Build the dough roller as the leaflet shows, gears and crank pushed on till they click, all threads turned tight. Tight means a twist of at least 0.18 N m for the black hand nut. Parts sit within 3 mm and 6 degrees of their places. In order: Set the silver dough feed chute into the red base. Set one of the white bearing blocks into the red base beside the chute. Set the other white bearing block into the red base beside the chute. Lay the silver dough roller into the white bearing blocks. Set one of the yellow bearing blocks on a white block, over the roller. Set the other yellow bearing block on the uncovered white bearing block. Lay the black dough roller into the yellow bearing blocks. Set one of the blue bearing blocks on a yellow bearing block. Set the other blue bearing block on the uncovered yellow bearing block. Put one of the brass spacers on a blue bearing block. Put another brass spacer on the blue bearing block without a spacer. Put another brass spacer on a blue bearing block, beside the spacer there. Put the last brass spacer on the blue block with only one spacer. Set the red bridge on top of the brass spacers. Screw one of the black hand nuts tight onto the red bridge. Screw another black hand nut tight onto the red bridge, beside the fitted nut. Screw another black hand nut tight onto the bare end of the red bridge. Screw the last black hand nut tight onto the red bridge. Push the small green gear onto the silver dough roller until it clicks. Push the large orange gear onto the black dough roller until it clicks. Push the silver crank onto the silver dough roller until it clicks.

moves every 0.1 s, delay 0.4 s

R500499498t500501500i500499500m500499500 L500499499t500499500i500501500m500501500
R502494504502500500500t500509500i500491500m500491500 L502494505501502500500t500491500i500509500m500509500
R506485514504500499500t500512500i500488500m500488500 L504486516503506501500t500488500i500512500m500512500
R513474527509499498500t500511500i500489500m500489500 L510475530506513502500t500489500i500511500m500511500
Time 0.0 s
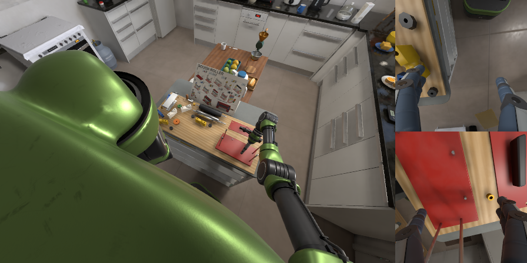C563 R584711334500600500564500576126t500425646i512574647m488574647e569628269 L408711366500600500436500424126t500575645i512426647m488426647e453653300 E540562

R520464538513497497500t500510499i500490499m500490499 L516468543508519503500t500489500i500511500m500511500
R531457542518494496500t500511500i500489500m500489500 L527464553509525503500t500489500i500511500m500511500
R542452543523489496500t500511500i500489500m500489500 L538464559509530503500t500489500i500511500m500511500
R551455534525484495500t500512500i500488500m500488500 L549468559507534503500t500489500i500511500m500511500
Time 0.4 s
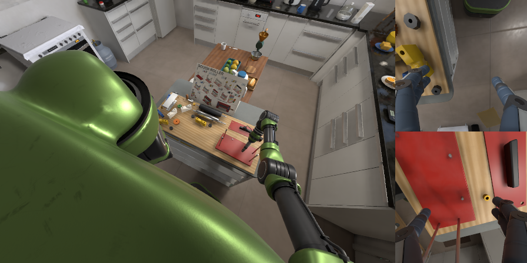C563 R585708337500600502564498576111t500435646i512563647m488563647e570628269 L409709370500600501433501426112t500565646i512436647m488436647e453653301 E540562

R555462521525480494500t500511500i500489500m500489500 L558474557506536502500t500498500i500500499m500500499
R553471505522478493500t500511500i500489500m500489500 L565482550504537502500t500490500i500508500m500508500
R550479492519476492500t500512500i500488500m500488500 L570489544503537502500t500497500i500504500m500504500
R546485481516476491500t500511500i500489500m500489500 L573496536501537502500t500496499i500505500m500505500
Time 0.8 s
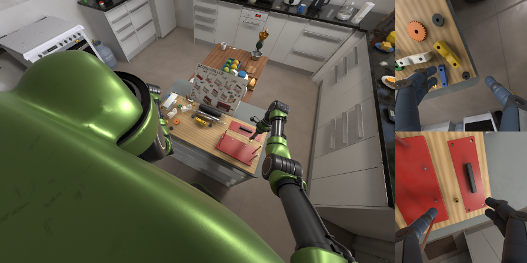C563 R596694351503597524557478579086t500448646i512551647m488551647e573624272 L418697388498599511414504450086t500552646i512449647m488449647e455651306 E540562

R543489473513476490500t500510498i500492499m500492499 L576501531500537502500t500491499i500508500m500508500
R539492466510476490500t500503500i500497500m500497500 L578506523498537502500t500478496i500517498m500517498
R536494460508475489500t500509498i500493499m500493499 L580510516496537503500t500501500i500499500m500499500
R532496454506475489500t500519495i500485497m500485497 L577513509495535503500i500494500m500494500
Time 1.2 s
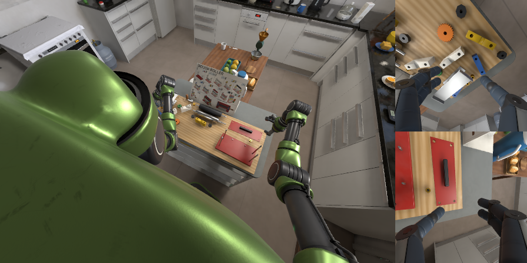C563 R613684355501587549533454582058t500462646i512537647m488537647e578627266 L440692406501599515400503491072t500545646i512455647m488455647e460649312 E540562

R530498449504475488500t500499500i500500501m500500501 L571514502494532504500
R527498444502476488500t500492502i500505501m500505501 L558513498493526504500
R524499440500476488500 L545511495494521504500i500499500m500499500
R521499437498476488500 L528507494495514503500
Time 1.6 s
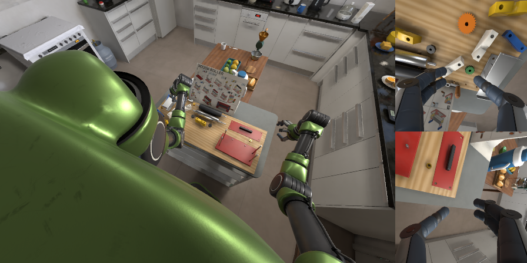C563 R627681344495581558503442581040t500472644i512529646m488529646e581634256 L467694414504599510406500534055t500536645i512463646m488463646e468647316 E540562

R518499434496477488500 L514503496
R516498431494477488500
R514497428493477488500 L500500499
R512496425491478488500
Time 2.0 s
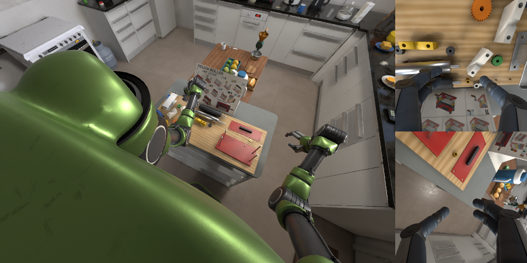C563 R636681325489581558471441576044t500469645i512530647m488530647e581642244 L486699414500600502421499561069t500544645i512457646m488457646e475646319 E540562

R510495423489478488500
R508493421487479488500
R507490420486480489500
R505487418484481489500
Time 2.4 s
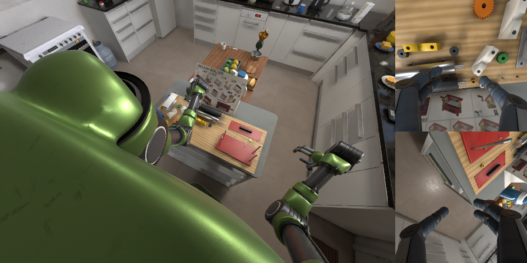C563 R642681302486586549444452568046t500468645i512531647m488531647e578647232 L489699414500600500424500565069t500544645i512457646m488457646e476645319 E540562

R503483418482481489500
R502481420482483490500
R501478425482485491500
R500478436484488492500
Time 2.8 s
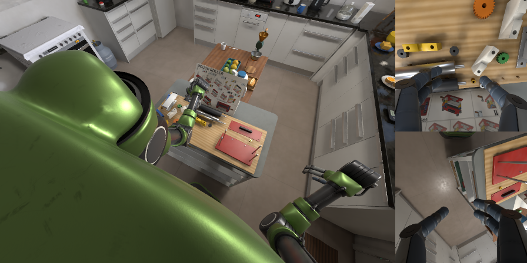C563 R645678275488594533423470557046t500468645i512531647m488531647e572652222 L489700414500600500424500564069t500544645i512457646m488457646e476645319 E540562

R499480448486491494500
R500486465490494496500
R500492481
hold
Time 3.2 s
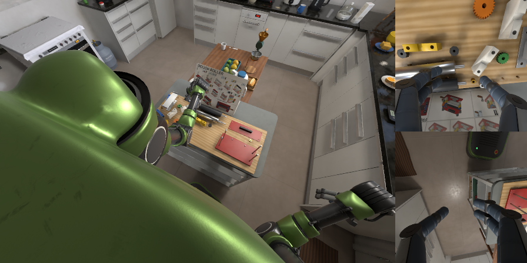C563 R646672248496599512411491544046t500468645i512531647m488531647e565655214 L489700414500600500423500564069t500544645i512457646m488457646e477645320 E540562

hold
hold
hold
hold
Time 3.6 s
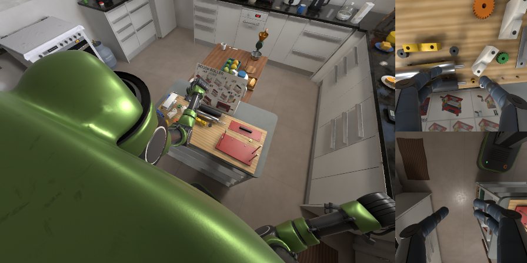C563 R646667236500600501408500538046t500468645i512531647m488531647e562655212 L489700414500600500423500564069t500544645i512457646m488457646e477645320 E540562

L499498498
R499499498 L499498498
L499498498
hold
R499500499
hold
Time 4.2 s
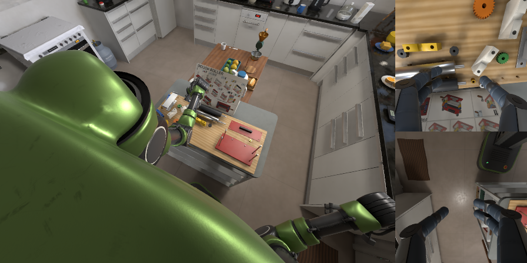C563 R646667236500600500408500538046t500468645i512531647m488531647e562655212 L489699414500600500423500564069t500544645i512457646m488457646e477645320 E540562

hold
B503504506
B511514521
B521527539
B528538554
B531543559
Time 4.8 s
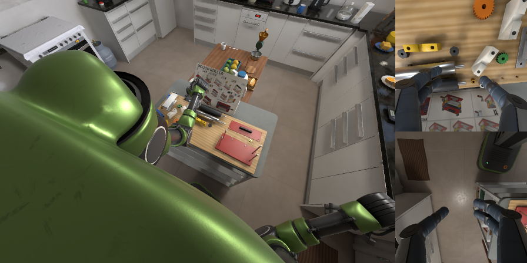C563 R646667236500600500408500538046t500468645i512531647m488531647e562655211 L489699413500600500423500564069t500544645i512457646m488457646e476645319 E540562

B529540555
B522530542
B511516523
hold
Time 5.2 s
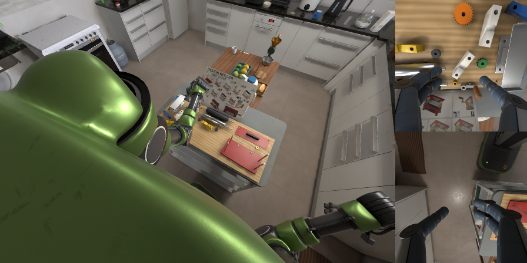C562 R645668238499600501408499538046t500468645i512531647m488531647e561656216 L488698416499600501424499564069t500544645i512457646m488457646e475645324 E540562

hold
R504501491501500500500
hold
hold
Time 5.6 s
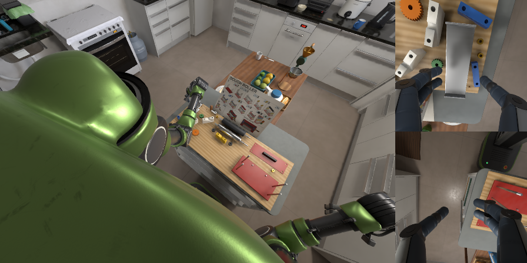C564 R646666233500600499408501538046t500468645i512531647m488531647e563655205 L489701410500600499423501564069t500544645i512457646m488457646e477645312 E540562

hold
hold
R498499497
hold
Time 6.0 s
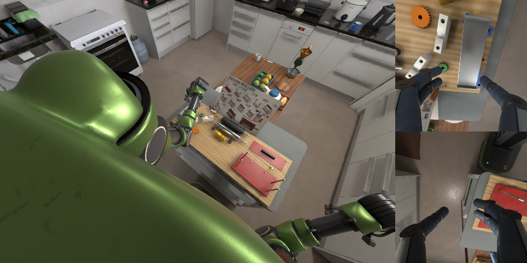C562 R646668237500600501408499538046t500468645i512531647m488531647e561656215 L488698415499600501424499564069t500544645i512457646m488457646e476645323 E540562

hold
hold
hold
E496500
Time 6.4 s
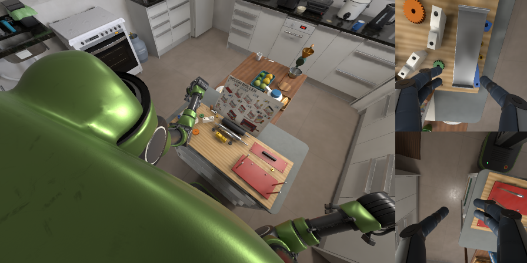C563 R646667235500600500408500538046t500468645i512531647m488531647e562655210 L489700413500600500424500564069t500544645i512457646m488457646e477645317 E540562

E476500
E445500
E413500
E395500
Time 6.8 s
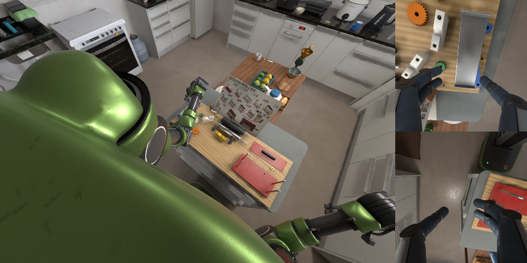C563 R646667236500600500408500538046t500468645i512531647m488531647e562656212 L488699414500600500423500564069t500544645i512457646m488457646e476645320 E540562

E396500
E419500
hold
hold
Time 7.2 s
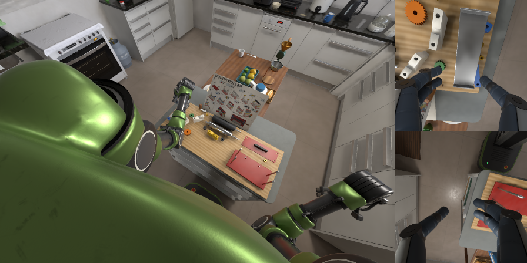C563 R643667260500600500403500522046t500468645i512531647m488531647e565655222 L458699409500600500414500551069t500544645i512457646m488457646e462645314 E530562

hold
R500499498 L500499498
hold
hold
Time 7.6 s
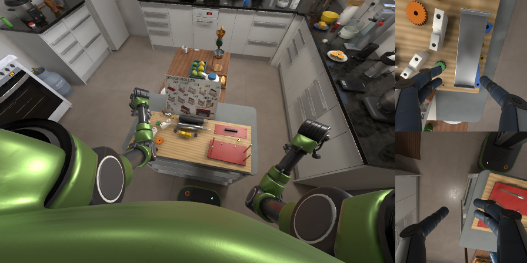C563 R623667311500600500401500485046t500468645i512531647m488531647e563655247 L396699383500600500401500516069t500544645i512457646m488457646e434645296 E509562

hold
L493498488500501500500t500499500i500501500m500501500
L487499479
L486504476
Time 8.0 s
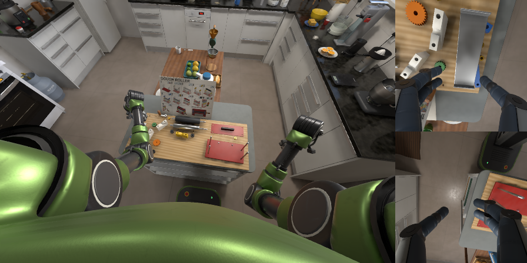C563 R621667314500600500401500483046t500468645i512531647m488531647e563656249 L393699380500600500401500513069t500544645i512457646m488457646e433645294 E508562

L490509481500501500500
L495508489
L498505495
hold
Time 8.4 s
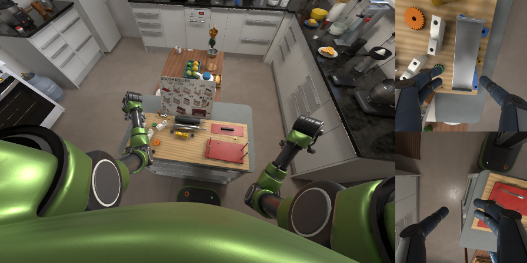C563 R621667314500600500401500483046t500468645i512531647m488531647e563655249 L390699376500600500401500514068t500543645i512458646m488458646e432646291 E508562

hold
hold
hold
hold
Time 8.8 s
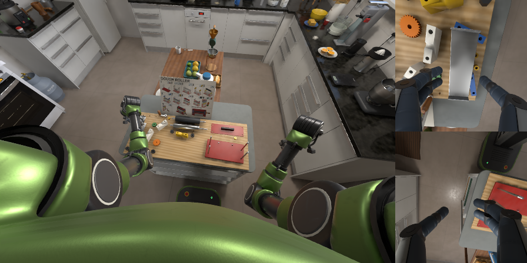C563 R621667315500600500401500483046t500468645i512531647m488531647e563656249 L388702373500600500401500515068t500543645i512458646m488458646e433648288 E508562

hold
hold
hold
hold
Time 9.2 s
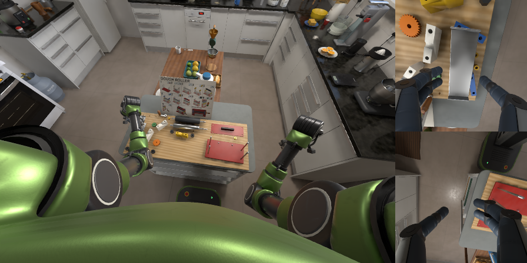C563 R621667314500600500401500483046t500468645i512531647m488531647e563655249 L388702373500600500401500515068t500543645i512458646m488458646e432648288 E508562

hold
hold
L500499500
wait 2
L500499499
hold
L500501498
L500509497
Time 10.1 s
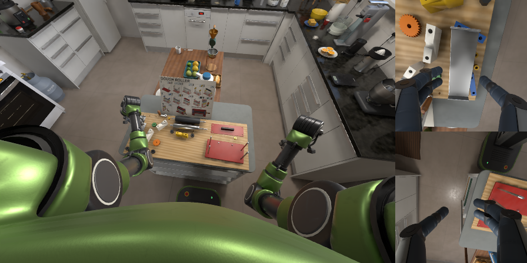C563 R621667314500600500401500483046t500468645i512531647m488531647e563655249 L388702373500600500401500515068t500543645i512458646m488458646e432648288 E508562

L499518497501501499500
L499526497
L499530498
L500532498
L500531499
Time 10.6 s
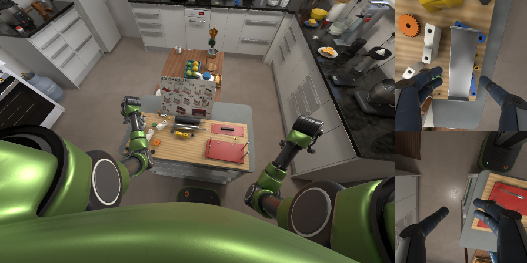C563 R621667314500600500401500483046t500468645i512531647m488531647e563655249 L388703373500600500401500515068t500543645i512458646m488458646e432648288 E508562

L500528499
L500524499
L500515499
L500507498
